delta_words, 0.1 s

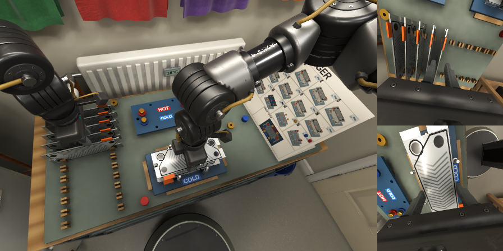R 53 516 178, 0 100 0, 32 0 -95, 75. L -238 495 214, 0 100 0, 32 0 -95, 22. Base. Camera 638, 10 87 48, 99 -12 0

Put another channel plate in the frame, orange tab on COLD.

R down 10 tipaway 0 close 9 L down 18 tipaway 0 B500500500
